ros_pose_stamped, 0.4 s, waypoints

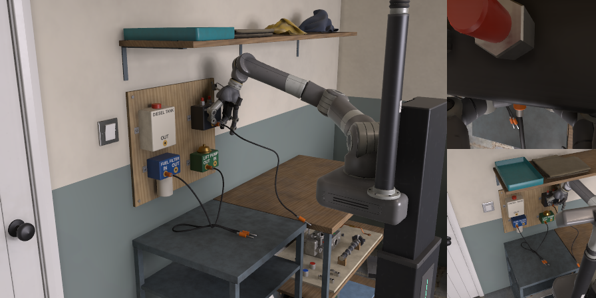R 762 -52 1187, 30 34 -89, 6 -94 -33, 7, tips 0 -18 158, 30 94 177, 0 13 160, -30 95 177. Camera -529 1396 1600, 63 -73 -26, -76 -65 -1
pose: {position: {x: 0.7617, y: -0.0520, z: 1.1872}, orientation: {x: -0.972, y: -0.004, z: -0.157, w: 0.173}}
gripper: {position: 0.0074}
thumb: {thumb_x: 0.0000, thumb_y: -0.0179, thumb_z: 0.1575}
index: {index_x: 0.0303, index_y: 0.0940, index_z: 0.1765}
middle: {middle_x: 0.0000, middle_y: 0.0128, middle_z: 0.1597}
ring: {ring_x: -0.0303, ring_y: 0.0949, ring_z: 0.1766}

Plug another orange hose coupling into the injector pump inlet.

pose: {position: {x: 0.7598, y: -0.0524, z: 1.1872}, orientation: {x: -0.972, y: -0.003, z: -0.156, w: 0.173}}
gripper: {position: 0.0140}
thumb: {thumb_x: 0.0000, thumb_y: -0.0220, thumb_z: 0.1578}
index: {index_x: 0.0303, index_y: 0.0950, index_z: 0.1765}
middle: {middle_x: 0.0000, middle_y: 0.0163, middle_z: 0.1601}
ring: {ring_x: -0.0303, ring_y: 0.0948, ring_z: 0.1767}
